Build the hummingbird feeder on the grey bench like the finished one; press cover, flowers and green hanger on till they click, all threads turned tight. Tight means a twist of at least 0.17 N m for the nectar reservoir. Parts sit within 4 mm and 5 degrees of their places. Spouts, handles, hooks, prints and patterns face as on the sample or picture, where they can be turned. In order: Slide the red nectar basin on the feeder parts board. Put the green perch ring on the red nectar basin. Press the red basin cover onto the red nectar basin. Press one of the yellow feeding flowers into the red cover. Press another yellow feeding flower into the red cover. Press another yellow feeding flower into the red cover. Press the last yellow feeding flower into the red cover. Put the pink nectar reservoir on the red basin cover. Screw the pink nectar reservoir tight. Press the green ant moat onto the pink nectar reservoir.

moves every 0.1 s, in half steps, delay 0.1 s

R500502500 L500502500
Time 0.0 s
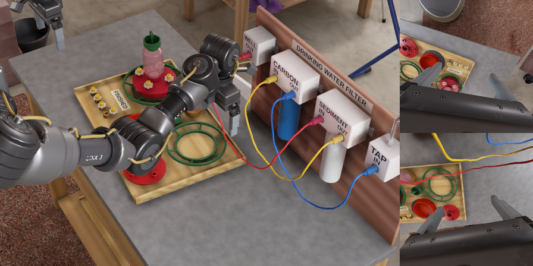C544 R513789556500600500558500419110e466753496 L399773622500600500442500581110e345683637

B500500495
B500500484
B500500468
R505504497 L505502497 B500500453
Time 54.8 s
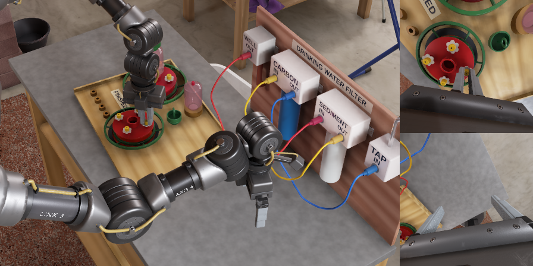C544 R531789488500600500519500402110e464754453 L463830597500600500598500478011e425721622

hold
L498500499
L498498499
L500484500
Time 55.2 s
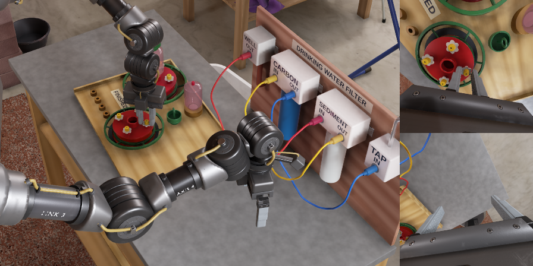C544 R532789488500600500519500402110e464754453 L463830597500600500598500478023e425721622

L506470505500494500500
L526456519500474500500
L546450538500450500540
L564452551500432500540
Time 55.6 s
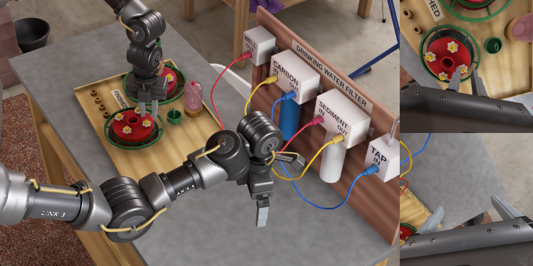C544 R532789488500600500519500402110e464753453 L466822599500600500600500490023e425718624

L572456557500422500540e522470492
L577460561500418500540e531474484
L577464564502418501533e543480473
L577474561502420501500
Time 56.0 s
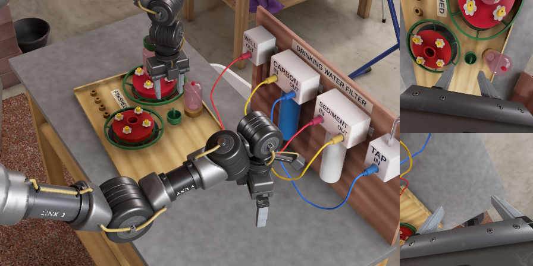C544 R532789488500600500519500402110e464753453 L481813611500600500589500545062e429714622

L572482557501426498500
L557492545501442498500
L540500533500460500500
L521508518500480500500
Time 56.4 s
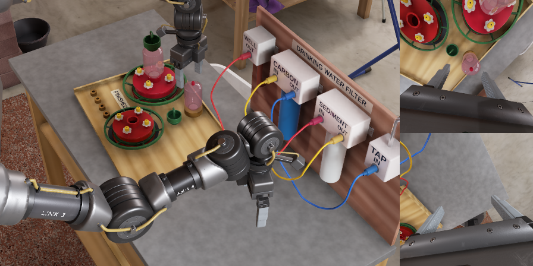C544 R532789488500600500519500402110e464753453 L494809621499600499559501581073e440715612

L508512509
L500512503503500500500
L500510503
L502508501
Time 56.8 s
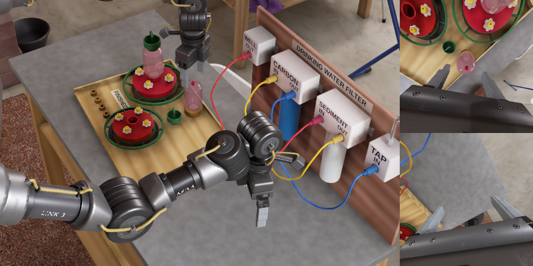C544 R532789488500600500519500402110e464753453 L496811623499600500554501584073e444717607

L503508500
hold
hold
hold
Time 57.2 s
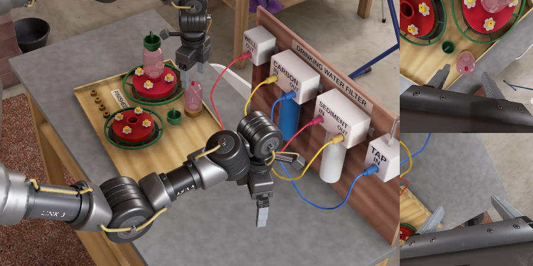C544 R532789488500600500519500402110e464753453 L496812623499600500554500584073e444717606

L499508502
L499518502
L500536500
L503550500
L503560500
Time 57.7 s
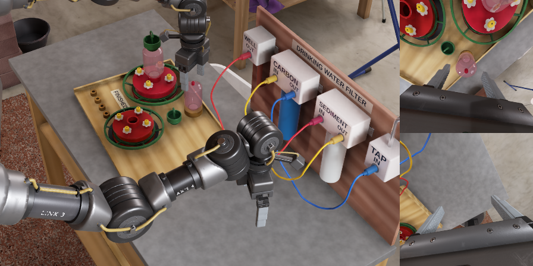C544 R532789488500600500519500402110e464753453 L496815623499600500554500584073e445720605

L502556501500500500472
L503536500
hold
L503504503
